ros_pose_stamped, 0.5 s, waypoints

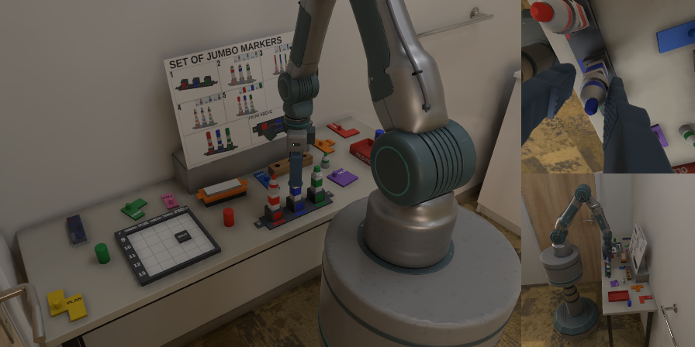R 412 -124 108, 0 0 -100, 66 -75 -1, 35. Base. Camera -233 610 784, 60 -56 -57, -70 -72 -2
pose: {position: {x: 0.4116, y: -0.1235, z: 0.1081}, orientation: {x: -0.936, y: -0.352, z: 0.002, w: 0.003}}
gripper: {position: 0.0349}
base: {forward: 0.0000, left: 0.0000, turn_left: 0.000}

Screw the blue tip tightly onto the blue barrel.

pose: {position: {x: 0.4111, y: -0.1224, z: 0.1072}, orientation: {x: -0.936, y: -0.353, z: 0.003, w: 0.003}}
gripper: {position: 0.0359}
base: {forward: 0.0000, left: -0.0001, turn_left: 0.000}
